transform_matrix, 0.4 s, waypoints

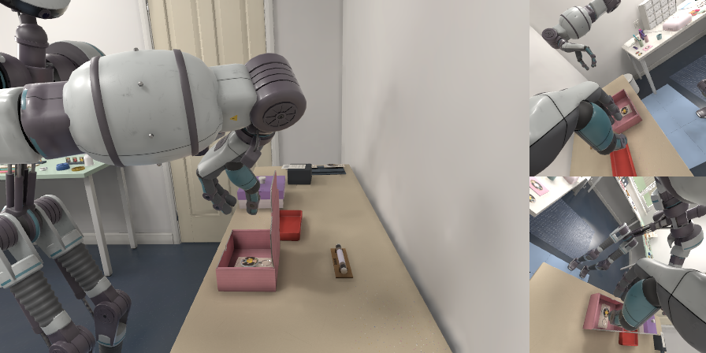R 722 -222 1058, 9 41 -91, -98 19 -1, 32, tips 21 32 153, 30 84 155, 6 84 154. L 595 217 1058, 0 1 -100, -14 99 1, 32, tips 21 -32 153, 30 -84 155, 6 -84 154. Base. Camera 932 -795 1295, -25 92 -29, 97 24 -6
right matrix: -0.173 -0.981 0.089 0.722 -0.890 0.195 0.413 -0.222 -0.422 -0.008 -0.907 1.058; gripper: 0.032; thumb: 0.021 0.032 0.153; index: 0.030 0.084 0.155; middle: 0.006 0.084 0.154
left matrix: -0.990 -0.144 0.000 0.595 -0.144 0.990 0.005 0.217 -0.001 0.005 -1.000 1.058; gripper: 0.032; thumb: 0.021 -0.032 0.153; index: 0.030 -0.084 0.155; middle: 0.006 -0.084 0.154
base: 0.000 0.000 0.000

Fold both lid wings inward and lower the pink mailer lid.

right matrix: -0.173 -0.981 0.088 0.745 -0.890 0.194 0.413 -0.172 -0.422 -0.007 -0.907 1.033; thumb: 0.022 0.032 0.153
left matrix: -0.958 0.260 0.123 0.618 0.250 0.964 -0.092 0.218 -0.142 -0.058 -0.988 1.058; thumb: 0.022 -0.032 0.153; index: 0.030 -0.083 0.154
